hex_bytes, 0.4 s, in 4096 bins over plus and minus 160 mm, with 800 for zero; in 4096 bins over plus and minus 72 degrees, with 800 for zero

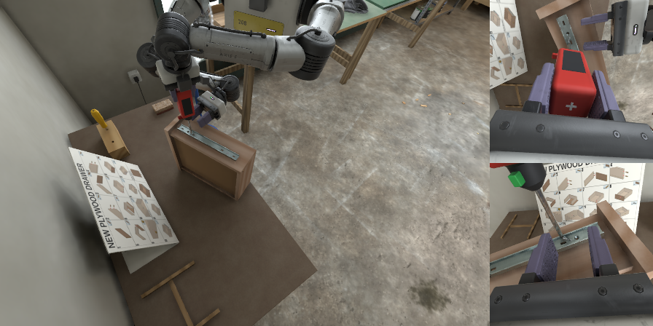R -142 606 562, -67 20 -72, -73 4 69, 40. L -157 445 514, -10 98 17, 89 1 46, 42. Base. Camera 1700, 4 85 53, 100 -5 0

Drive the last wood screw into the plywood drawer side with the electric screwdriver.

80080080080080080093D83A7FF80C800800800A89800800800
